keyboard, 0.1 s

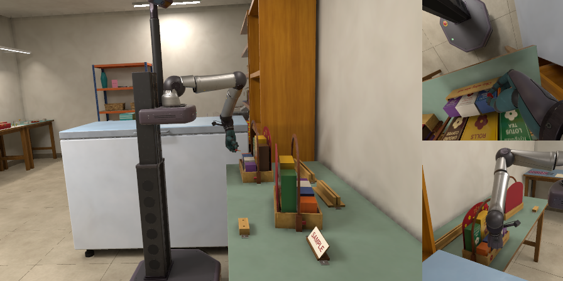R 131 381 1844, 42 42 -81, -25 91 34, 0, tips 15 38 124, 16 61 126, 7 45 64, -10 42 58, -21 41 52. Base. Camera 523, -1 17 99, 100 5 0

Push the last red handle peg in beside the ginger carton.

> w2 x1
